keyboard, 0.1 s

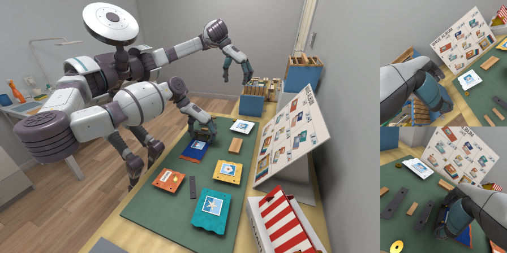R 19 466 654, -2 100 -2, 88 1 -47, 78, tips 21 9 153, 30 109 154, 6 107 154. L 213 276 863, 1 100 0, -82 1 57, 77, tips 21 -9 153, 30 -106 154, 6 -106 155. Camera 506, -4 53 85, 100 7 0

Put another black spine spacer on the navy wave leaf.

R> r5 x1 index 0 -1 0
